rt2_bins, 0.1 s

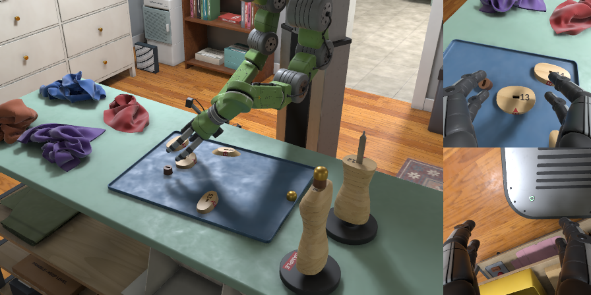R 179 -183 447, 0 0 -100, 0 100 0, 126, tips 18 -74 147, 18 74 147, -18 74 147, -18 -74 147. L 561 234 847, 47 -52 -71, -74 -67 0, 97, tips 18 57 147, 18 -56 147, -18 -56 147, -18 56 147. Base. Camera 1110 1413 1627, -43 -74 -52, -86 51 -1

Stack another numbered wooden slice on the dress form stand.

0 128 128 128 128 128 128 0 128 128 128 128 128 128 128 128 128 128 128 128 128 128 125 128 128 128 61 128 127 128 128 128 128 128 128 128 128 127 128 128 128 128
